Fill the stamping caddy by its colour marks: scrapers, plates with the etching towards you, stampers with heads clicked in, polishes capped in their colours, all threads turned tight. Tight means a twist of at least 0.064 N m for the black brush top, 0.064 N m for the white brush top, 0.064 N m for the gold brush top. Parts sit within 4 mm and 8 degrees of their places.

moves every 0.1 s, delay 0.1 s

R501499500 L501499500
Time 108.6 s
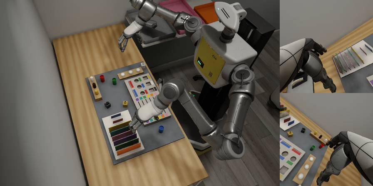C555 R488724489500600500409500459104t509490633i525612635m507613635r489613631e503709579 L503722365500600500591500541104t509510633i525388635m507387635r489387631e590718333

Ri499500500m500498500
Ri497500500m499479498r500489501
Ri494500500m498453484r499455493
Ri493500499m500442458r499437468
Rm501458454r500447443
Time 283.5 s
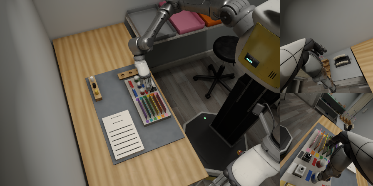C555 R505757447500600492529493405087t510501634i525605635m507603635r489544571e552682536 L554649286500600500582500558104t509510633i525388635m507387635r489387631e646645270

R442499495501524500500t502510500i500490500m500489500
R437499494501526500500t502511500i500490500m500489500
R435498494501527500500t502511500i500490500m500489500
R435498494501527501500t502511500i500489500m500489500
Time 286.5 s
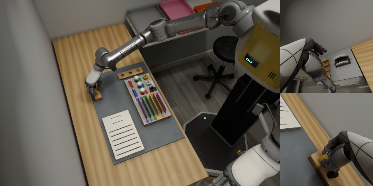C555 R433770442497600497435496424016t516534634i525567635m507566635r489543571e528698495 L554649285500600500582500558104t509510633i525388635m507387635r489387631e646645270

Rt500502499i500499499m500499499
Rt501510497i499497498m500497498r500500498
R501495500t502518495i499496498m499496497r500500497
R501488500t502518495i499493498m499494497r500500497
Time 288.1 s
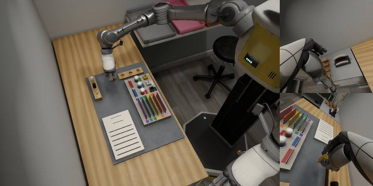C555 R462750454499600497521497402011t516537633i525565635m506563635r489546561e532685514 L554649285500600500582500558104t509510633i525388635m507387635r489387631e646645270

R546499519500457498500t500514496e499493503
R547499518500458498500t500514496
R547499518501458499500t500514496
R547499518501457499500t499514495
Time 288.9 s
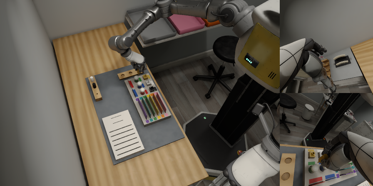C555 R500750469502600500599498488011t516537633i525565635m506563635r489547560e535677523 L554649286500600500582500558104t509510633i525388635m507387635r489387631e646645270

R520500507500483499500t499514495i499491497e497489501
R510499503500492499500t499514495e496493498
R504502502t499514495e497499497
R502505501t499514495
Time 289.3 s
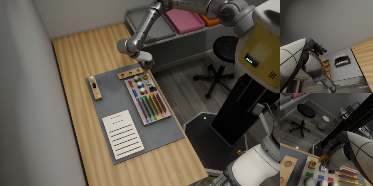C555 R508750472503600500599497515011t516537633i526565635m506563635r489547560e535671525 L554649285500600500582500558104t509510633i525388635m507387635r489387631e646645270

R502509500t498514495
R502509499t498514495
R501506499t498514496
R501501500t498514496
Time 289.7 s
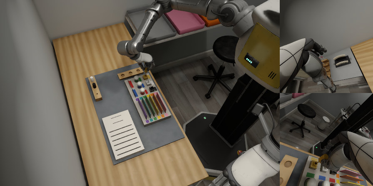C555 R509754472504600500599496516011t516537633i526565635m506563635r489547560e535673524 L554649286500600500582500558104t509510633i525388635m507387635r489387631e646645270

Rt498514495
Rt498514495
R501499500t498514495
R500500500501500500500t498514495
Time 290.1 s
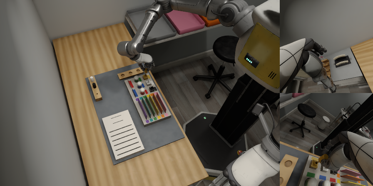C555 R508754472503600500599497516011t516537633i526565635m506563634r489547560e535673524 L554649285500600500582500558104t509510633i525388635m507387635r489387631e646645270

R500501500t498514495
R500502500t498514495
R501502501t498514496
R502503500t498514496
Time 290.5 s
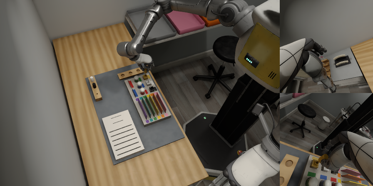C555 R508755472504600501599496516011t516537633i526565635m506563634r489547560e535674524 L554649285500600500582500558104t509510633i525388635m507387635r489387631e646645270

R502505500t498514496
R501505500t498514495
R501503500t498514495m501494498
Rt497514495i498491497
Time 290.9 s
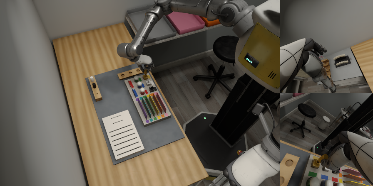C555 R508758472504600501599496516011t516537634i526565635m506563634r489547560e535675523 L554649286500600500582500558104t509510633i525388635m507387635r489387631e646645270

Rt497514495
Rt497514495
Rt497515495
Rt497515495
R501502500t497515495
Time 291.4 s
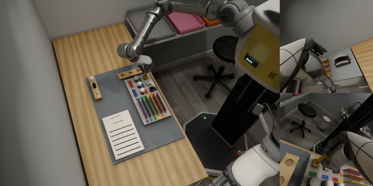C555 R508758472504600501599496516011t516536634i526565635m507563635r489547560e535676523 L554649286500600500582500558104t509510633i525388635m507387635r489387631e646645270

R501505500t497515495
R502509500t497515495
R502511500t497515495
R502510500t497515495
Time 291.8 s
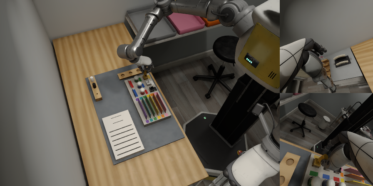C555 R508760473504600501599496516011t516536634i526565635m507563635r489547560e535677523 L554649285500600500582500558104t509510633i525388635m507387635r489387631e646645270

R501507500t497515495
R501504500t497515495
R502502500500502500500t497515495
R501500500500514500500t497515495
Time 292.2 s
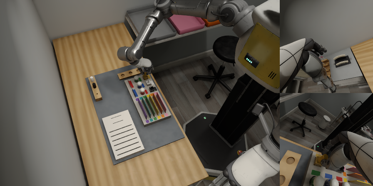C555 R508764473504600501599496516011t516536634i526565635m507563635r489547560e535680522 L554649285500600500582500558104t509510633i525388635m507387635r489387631e646645270

R501500501500528500500t497515495
R501500502500541501500t497515495
R502500502500551501500t497515495
R502500502499555500500t497515495
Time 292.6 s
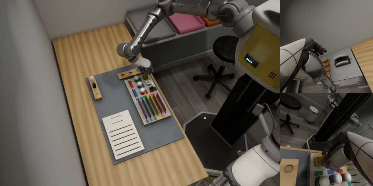C555 R508764473504600500598496479011t516536634i526564635m507563635r489547560e539678526 L554649285500600500582500558104t509510633i525388635m507387635r489387631e646645270

R502500503499556500500t497515495e525479530
R502500502499556500500t497515495
R502500502500556501500t497515495
R502500502500555501500t497515495e521466522
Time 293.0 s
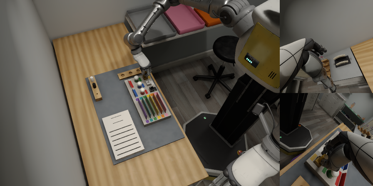C555 R508765473503600497552496415011t516536634i526564635m507563635r489547560e549669538 L554649286500600500582500558104t509510633i525388635m507387635r489387631e646645270

R503501502500552501500t497515495
R503500502499538501500t497515495
R502500502499523501500t497514495
R501501501500515501500t497515495
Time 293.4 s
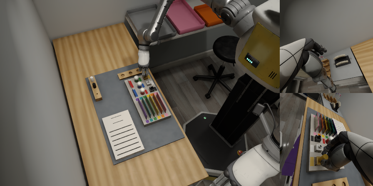C555 R508765473500600497484497401011t516536634i526564635m507563635r489547560e554654544 L555649285500600500582500558104t509510633i525388635m507387635r489387631e646645270

R502500500499512500500t497514495
R505500498499511500500t497514495e522522513
R504500500499512501500t497515495m499494497
R504500501500512501500t497515495i498492497
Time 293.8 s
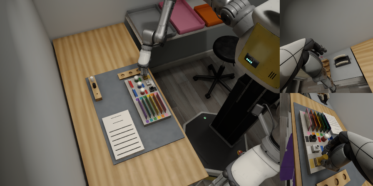C555 R508765473500600496465497407011t516536634i526564635m507563635r489547560e557654546 L554649285500600500582500558104t509510633i525388635m507387635r489387631e646645270

R503500501500513501500t497515495
R502500500500515501500t497515496
R502500499500524500500t497515496
R502500500501534500500t497515496
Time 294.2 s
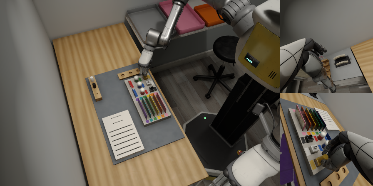C555 R509765473499600496447496415011t516536634i525564635m507563634r489547560e573670551 L554649285500600500582500558104t509510633i525388635m507387635r489387631e646645270

R503500501501543501500t497515495
R503500500501550501500t497515495
R502500499501554501500t497515495
R502500498501556500500t497514495
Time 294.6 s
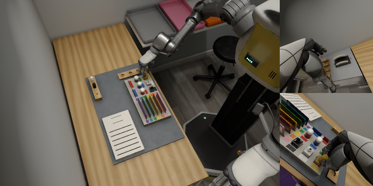C555 R509765473497600497409496459011t516536634i525565635m507563634r489547560e601706541 L554649286500600500582500558104t509510633i525388635m507387635r489387631e646645270

R502500498501557500500t497514495e513566417
R501500498501557500500t497514495
R501500498502553500500t497515495
R501500498502545500500t497515495e482527433
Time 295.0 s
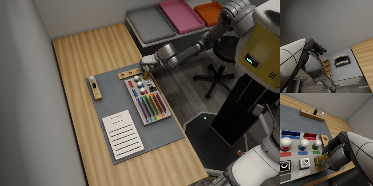C555 R509765473496600499408497539011t516536634i525565635m507563634r489547560e609735508 L554649285500600500582500558104t509510633i525388635m507387635r489387631e646645270

R502500498502533500500t496515495
R501500499501517499500t496514495
R501500500t496514495
Rt496514495
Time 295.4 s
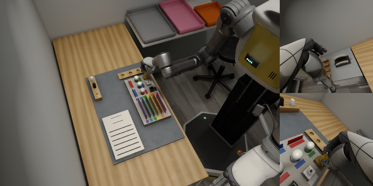C555 R509765472497600502437497577011t516536634i525565635m507563634r489547560e603742487 L554649285500600500582500558104t509510633i525388635m507387635r489387631e646645270

Rt496514495m500494498
Rt496514495
Rt497509498i499495499m500496499
R501499500t500502500i500499500m500499500
Rt500499500i500501500m500501500
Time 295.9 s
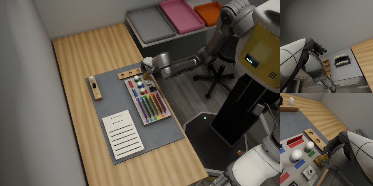C555 R509765472498600503437497577012t516536634i525565635m507563635r489547560e603742487 L554649285500600500582500558104t509510633i525388635m507387635r489387631e646645270

hold
Rt500499499i500501499m500501499
Ri500501500m500501500
R501499501500495501500t499496500i500504500m500504500
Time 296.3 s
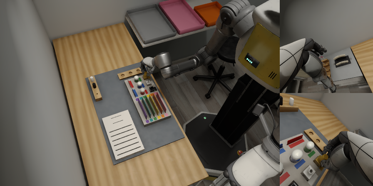C555 R509765472498600502437497577015t516534634i526567635m507565635r489547560e603742487 L554649285500600500582500558104t509510633i525388635m507387635r489387631e646645270

R500499501500482501500i499505500m500505500
R501499502500468500500i500503500e511485547
R501499503500455500500t500499500
R501499503499447500500t500499500m500502500r500498505
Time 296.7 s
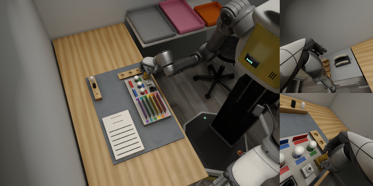C555 R509765472497600503420496560023t515531634i525571635m507569634r489547560e606739497 L554649285500600500582500558104t509510633i525388635m507387635r489387631e646645270

R501499503499444500500e500447582
R501499502499444500500i500501501m500502501r500499506
R500499501498444500500r500499506
R500498501498445500500r500499505
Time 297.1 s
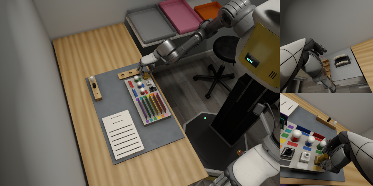C555 R509765473497600501401497485025t515530634i526571635m507571635r489545565e606719530 L555649286500600500582500558104t509510633i525388635m507387635r489387631e646645270

R500498502498448500500t500499501r500499504e438407549
R500498502498451499500e432414527
R499498502498458499500e434426509
R499497501499465500500e438437496
